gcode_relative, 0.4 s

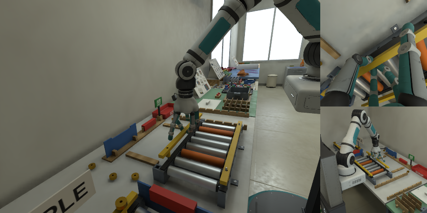R 529 296 104, 2 -2 -100, -100 1 -2, 13, tips 0 -15 147, 98 -32 142, 8 12 146, -8 12 146, -89 -29 145. Base. Camera 294 873 421, 50 -81 -31, -86 -50 -8

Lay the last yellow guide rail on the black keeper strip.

G91 G1 X1.1 Y-0.6 Z-6.4 A0.0 B0.0 C0.0 S15.8
M100 (thumb) 0.0 -0.1 -0.9
M100 (middle) 1.3 -0.1 0.1
M100 (ring) -0.9 0.0 -0.1
